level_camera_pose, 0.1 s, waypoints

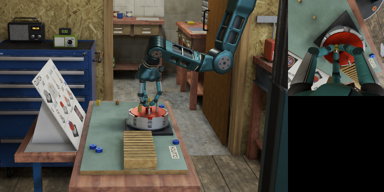R 23 484 1612, 0 100 0, 41 0 -91, 12, tips 0 -14 152, 13 8 152, -12 7 153. Base. Camera 597, 0 27 96, 100 -2 0
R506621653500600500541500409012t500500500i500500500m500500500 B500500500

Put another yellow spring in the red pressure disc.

R506621653500600500542500409013t500498500i501501500m499500500
